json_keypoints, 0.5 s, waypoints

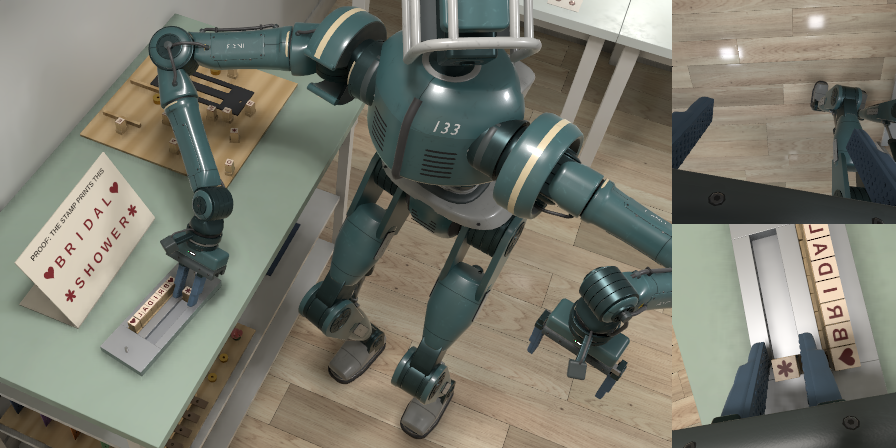R 479 -246 35, 51 6 -86, 11 -99 0, 26. L 296 433 302, 0 0 -100, 0 -100 0, 110. Base. Camera 1044 499 1456, -50 -35 -79, -63 78 5
{"right": {"points": [416.9, -253.5, 137.9, 475.9, -223.3, 35.3, 481.1, -268.6, 35.1]}, "left": {"points": [295.8, 433.3, 421.7, 295.8, 368.3, 301.7, 295.9, 498.3, 301.7]}, "base": [0.0, 0.0, 0.000]}

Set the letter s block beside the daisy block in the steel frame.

{"right": {"points": [415.4, -253.8, 158.2, 474.2, -221.5, 55.6, 479.9, -271.2, 55.4]}}
